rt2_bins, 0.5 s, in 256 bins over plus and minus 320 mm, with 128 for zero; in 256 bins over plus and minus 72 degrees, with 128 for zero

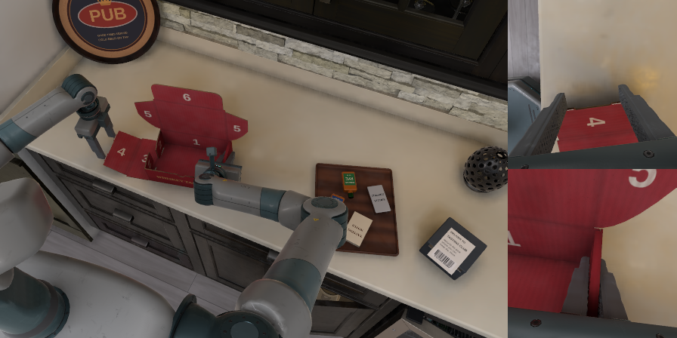R 700 0 27, 81 5 -58, 6 -100 0, 10. L 625 391 45, 0 3 -100, 100 6 0, 74. Base. Camera 14 -276 1151, 50 14 -85, 26 -96 -1

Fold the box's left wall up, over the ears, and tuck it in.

0 128 128 128 128 128 128 236 127 134 117 128 128 128 106 128 128 128
